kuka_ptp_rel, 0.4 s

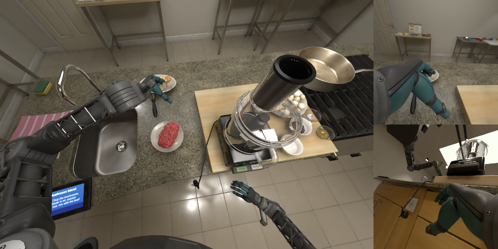R joints -18 46 -33 65 -13 82 41, 221 -270 777, 21 84 -50, 37 40 84, 68, tips 15 5 124, 21 88 125, 4 88 125, -12 89 122. L joints 49 54 -49 125 35 -74 103, 563 162 1162, 31 -53 -79, -86 -51 0, 96, tips 15 12 123, 21 -104 125, 4 -106 126, -13 -107 122. Torso joints 457. Base. Camera 219 10 1598, 41 7 -91, 17 -99 0

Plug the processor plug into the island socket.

R: PTP_REL {A1 0.02, A2 0.04, A3 0.02, A4 0.12, A5 0.01, A6 -0.11, A7 0.04}
L: PTP_REL {A1 0.06, A2 -0.12, A3 -0.02, A4 -0.10, A5 -0.04, A6 -0.01, A7 -0.01}
SET_base({forward -55.5, left -18.2, turn_left 12.32})
